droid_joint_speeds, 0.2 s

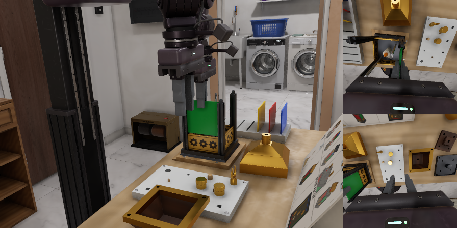R joints 88 48 -112 91 -67 -2 -46, 492 -265 206, 0 0 -100, 0 -100 0, 28. L joints 88 -3 -125 80 -55 4 -5, 432 -37 149, 0 0 -100, 0 -100 0, 3. Torso joints 945. Base. Camera 758 -798 376, -47 83 -29, 88 47 -6

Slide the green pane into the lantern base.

[0.01, 0.00, 0.00, 0.00, -0.01, 0.01, 0.00, 0.75, -0.06, -0.03, 0.00, -0.09, -0.01, 0.00, -0.05, 0.84, -0.004, 0.000, 0.000, 0.00]
